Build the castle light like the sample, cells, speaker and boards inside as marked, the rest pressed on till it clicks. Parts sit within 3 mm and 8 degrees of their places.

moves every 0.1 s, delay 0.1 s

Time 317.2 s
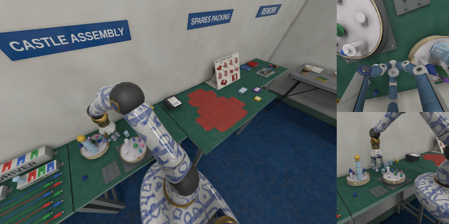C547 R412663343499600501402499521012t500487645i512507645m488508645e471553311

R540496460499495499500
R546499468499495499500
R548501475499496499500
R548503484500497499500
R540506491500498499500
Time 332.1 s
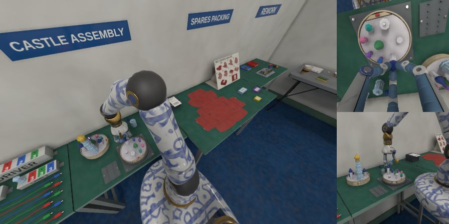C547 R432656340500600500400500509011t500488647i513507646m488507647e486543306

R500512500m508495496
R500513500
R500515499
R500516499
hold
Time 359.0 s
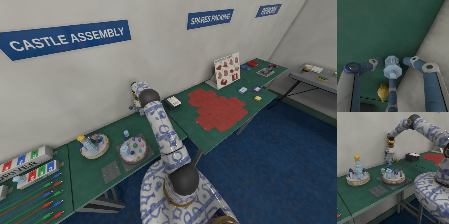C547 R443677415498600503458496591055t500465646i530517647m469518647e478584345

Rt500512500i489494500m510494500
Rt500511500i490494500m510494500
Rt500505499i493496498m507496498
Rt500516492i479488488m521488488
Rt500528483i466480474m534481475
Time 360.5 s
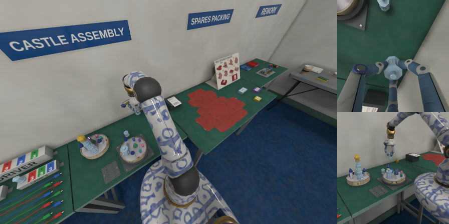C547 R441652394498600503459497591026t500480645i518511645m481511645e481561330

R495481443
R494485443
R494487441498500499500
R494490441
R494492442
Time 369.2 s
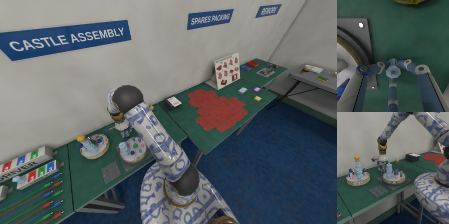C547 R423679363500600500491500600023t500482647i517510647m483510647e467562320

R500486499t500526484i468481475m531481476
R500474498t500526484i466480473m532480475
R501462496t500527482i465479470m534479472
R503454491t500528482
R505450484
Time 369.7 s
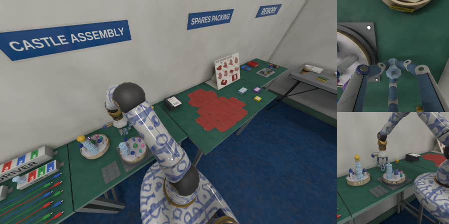C547 R423668362499600500491500600020t500483646i516510646m484510646e470556316

R508452476i464478469m535479470
R509456469t500529481m536479470
R511462463499500499500
R513470457
R513479454
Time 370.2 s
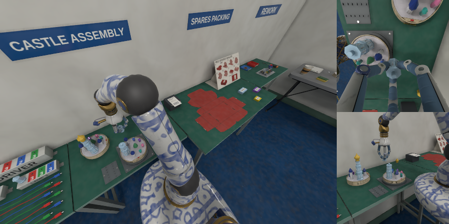C547 R427643347499600501491499600020t500484646i516510646m484510646e483542301

R512489456
R510497464
R507503474
R504504485
hold
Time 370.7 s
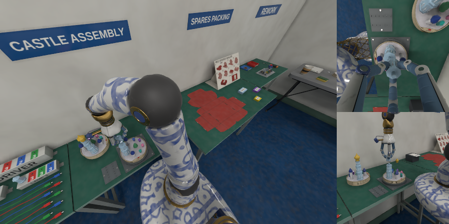C547 R433638327499600500491500600020t500484646i516510646m484510646e494536288

hold
R500500500
hold
hold
R501505500
R502509499
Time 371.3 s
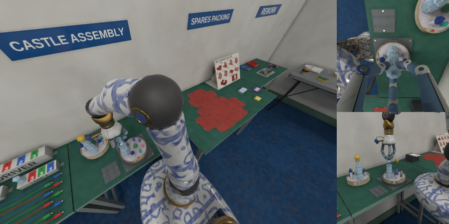C547 R433638325500600500491500600020t500484646i516510646m484510646e494536288

R501509500
R500507500
R500505500t500528482
R501505500
R501505500
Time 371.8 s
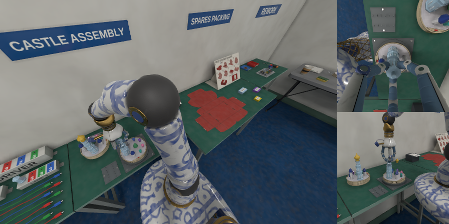C547 R433642325500600500491500600020t500484646i516510646m484510646e493536289

R500505500
R500505500
R500506500
R500508500
R500510500500500499500t500529481i463478468m536479469
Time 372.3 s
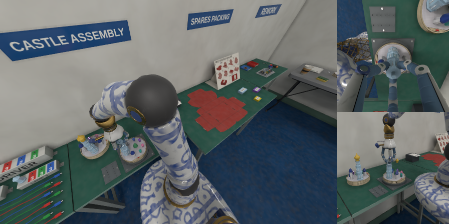C547 R433644325499600500491500600020t500483646i516510646m484510645e492537290

R500512500t500531480
R500514500t500532478i462477466m538478467
R501516500t500533476i460476462m539477464
R501516500t500534476m540476463
R501517500t500535475i458475460m541476461
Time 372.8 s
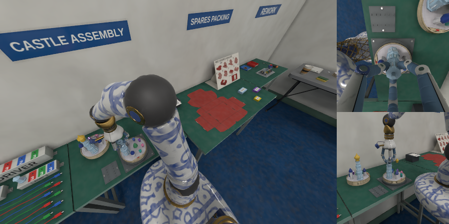C547 R433645325499600501491499600020t500484645i516510645m484510645e491537290

Rt500535474i458475459m541476460
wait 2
R500510501t500520490i475485484m525485485
R500504500t500500501i499500501m501500501
R501503500t500499500i500500501m500500501
R501503500t500499500i501501500m500501500
R500502500t500499499m499501499
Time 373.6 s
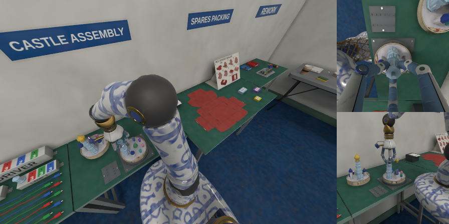C547 R433644325500600500491500600023t500482646i517511646m483510646e492537290

Rt500498499i501501499m499501499
Rt500492500i506503500m494503500
R500500500t500490501i507504500m492504501
Rt500493502i506503501m494503502
Rm497501501
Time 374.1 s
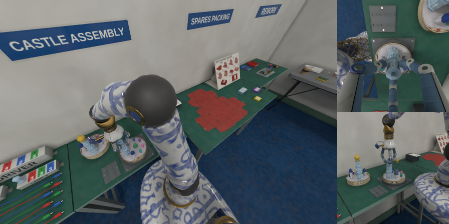C547 R433645325500600500491500600036t500474645i522513646m478513645e492537290

Ri501500501
hold
R500498500t500497500i502501500m498501500
R501490500t500496500i503502500m497502500
R501481501
R502472507
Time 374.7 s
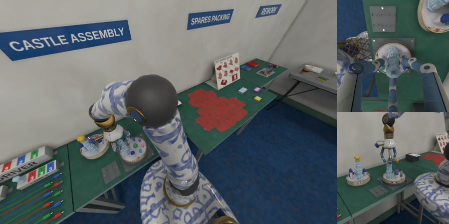C547 R434643325500600500491500600045t500469647i527515647m473515646e493536289

R504469515500499500500
R509480532500497500500
R514495547500495500500
R516504554501494500500
R516506555502493501500
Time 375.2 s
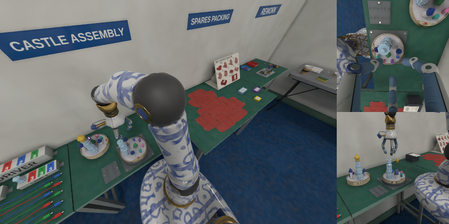C547 R438632338500600500486500599049t500467647i528517647m472516647e495536291

R516506554502493501500
R516507554502493500500
R516509554502492500500
R516510554502492501500
R516511554502492501500
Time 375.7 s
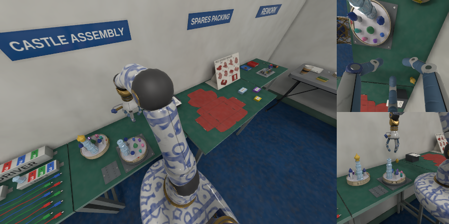C547 R447636369499600502473498596049t500467647i528517647m472516647e490541305

R515512553502491501500
R515514552502491500500
R515516552502492500500
R514518552502492501500
R514520552502492501500
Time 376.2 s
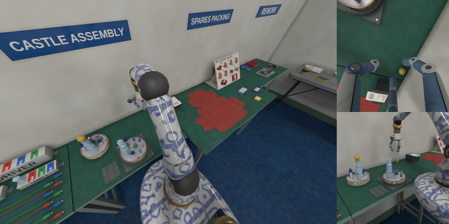C547 R456643398498600503457497590049t500467647i528517647m472516647e488554325

R513523550503493501500
R512527546503494501500
R510532540502495500500
R507534531502496500500
R502529519502497500500
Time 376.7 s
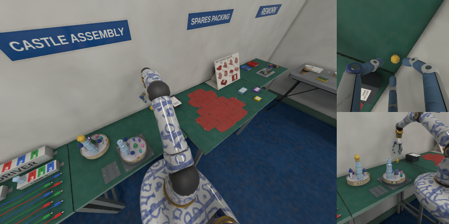C547 R464659426497600505445495583049t500467647i528517647m472516647e489580348

R500521509501498500500
R499511503
hold
hold
hold
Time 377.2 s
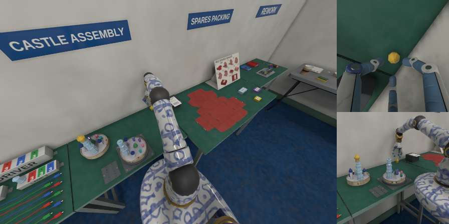C547 R464666429497600505443494582049t500467647i528517647m472516647e489585350

hold
R497507502500500501500
R495515503
R497522502
R499525501
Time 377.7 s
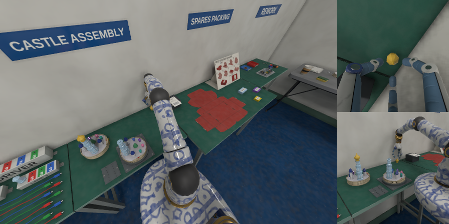C547 R463670430496600505443493582049t500467647i528517647m472516647e489587351

R500522500
R500514500
R500507500
hold
hold
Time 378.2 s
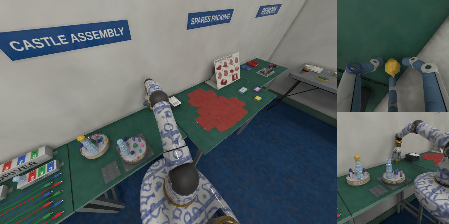C547 R463679430496600505443493582049t500467647i528517647m472516647e488592353

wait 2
Rt500506500i495497500m505497500
Rt500511500i490494500m509494500
Rt500505499i493496498m506496498
Rt500518493i477486489m523487489
Rt500530483i463479473m536480474
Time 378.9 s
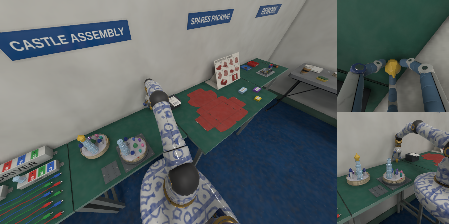C547 R463679430496600506443493582035t500474647i522513647m478513646e488592353

Rt500535479i460477467m539478469
R500494499t500528484i466481475m532481477
R500485498t500526486i467482477m530482479
R500473494m530481479
R499461489
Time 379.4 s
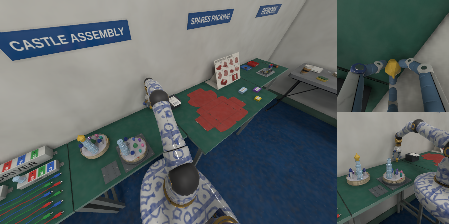C547 R463676430496600506443493582030t500477645i521512645m481512645e488590352

R497454481
R495453473t500530483i463479472m534479474
R493456466499500499500t500533479i460477466m537477469
R490461460498500499500t500536476i457476461m540475464
R489466456498500499500
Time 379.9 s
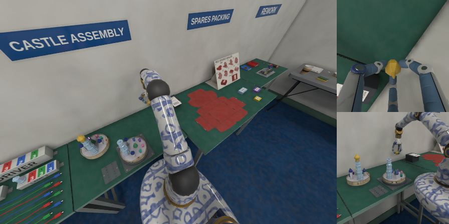C547 R460653418496600506443493582030t500477645i521512645m481512645e489568340

R488471453
R486475450498500499500
R486478448
R485481448498500499500
R485484447498500499500
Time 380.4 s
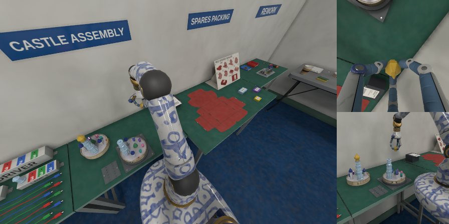C547 R453637392497600505443495582030t500477645i520512645m481512645e490549319

R484487447498500499500
R484489446498499499500
R484490445
R484492446498500499500
R483494445
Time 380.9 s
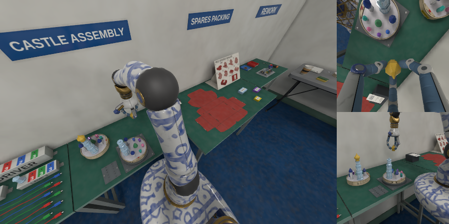C547 R445630362498600503442496582030t500477645i520512645m481512645e494539300

R484496445498500499500
R485498448
R485500453
R487502460499500499500
R492504472
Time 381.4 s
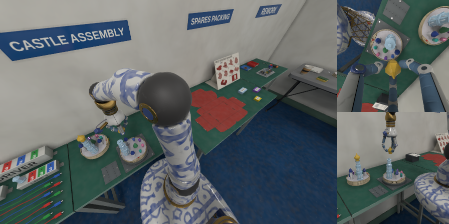C547 R436628333499600502443498582030t500477645i520512645m481512645e498535288

R496503485t500533478i459476464m538475467
R498501495t500528484i464479472m533478475
Rt500525486i467481476m530480479
R500500500499500500500
hold
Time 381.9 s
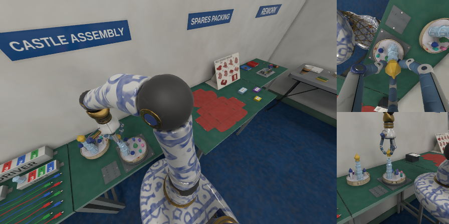C547 R433629325500600501443499582030t500477645i520512645m480512645e498535286

hold
R500504500501500501500
R500508500502500502500
R501508500
R500506500
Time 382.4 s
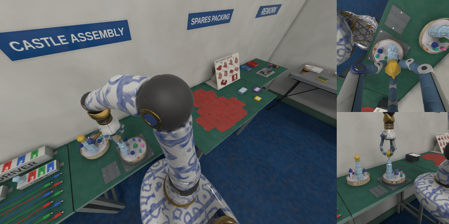C547 R433631325498600502443497582030t500477645i520512645m480511645e499535286

R500505500
R500505500500500501500
R500505500
R500505500
R500505500
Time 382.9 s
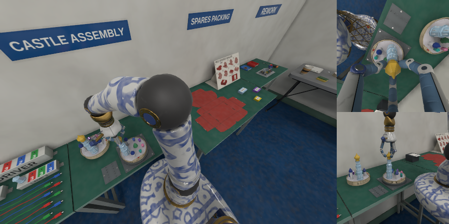C547 R433634325497600502443497582030t500477645i520512645m480511645e498535287

R500505500
R500507500t500530483i464479472m533478475
R500509500t500533480i461477467m537476470
R500510500t500536476i458476462m542476463
R500511500
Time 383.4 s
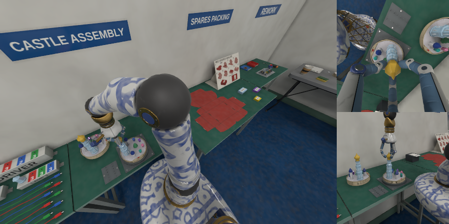C547 R433636325497600502443496582030t500477645i520511645m480511644e497535287

R500513499
R500515500t500535477m541476464
hold
hold
R500509500t500527485i466480475m534480476
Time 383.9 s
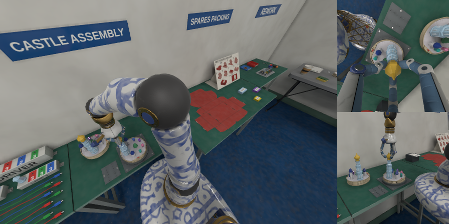C547 R433636325497600503443496582029t500478644i520512644m480512644e497535288

R500504500t500510496i486492494m513492494
R500503500t500499500i499500500m500500501
R500502500t500499500i500501500
Rt500499500i501501500m500501500
R500501500t500499500m499501500
